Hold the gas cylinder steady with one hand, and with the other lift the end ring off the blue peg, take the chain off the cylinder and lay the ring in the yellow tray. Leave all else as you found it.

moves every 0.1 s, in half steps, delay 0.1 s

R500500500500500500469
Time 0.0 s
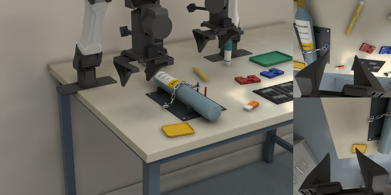C524 R496630561500600500587500550075 L554630631500600500587500550075

R504500504500496500500 L492502501498500498500
R513502511500488498500 L478506501492498499500
R525504521500478496500 L456510501484496498500
R538506534497468494500 L434514502475496495500
R545506541497462494500 L416518502471494491500
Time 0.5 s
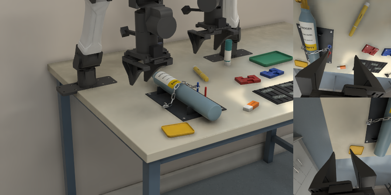C524 R499630563502600500582498558044 L549631631501600493586503551075

R550506544499458494500 L408522503467494492500
R552506544499456494500 L406522505467494492500
R552508546499456492500 L404522507467494492500
R550508546497456492500 L408526503467494492500
R550508546497458492500 L413534498469494494500
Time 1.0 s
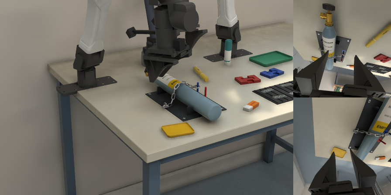C524 R511632574507600500557496582044 L526636632508594467584511553075

R550508544497458494500 L436544487475496495500
R550508544499458494500 L463556476483498496500
R550508546499456492500 L486560469
R550510548499456492500 L500556470
R550512548497456492500 L507546473
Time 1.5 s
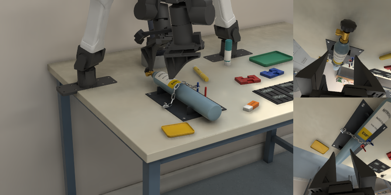C524 R523634584512599502524495597044 L516648628512588453583517553075

R548512549497456492500 L508538479
R549516553499456494500 L504530485
R547518555499456494500 L503522490
R543522559499458494500 L501512494
R540526562497456492500
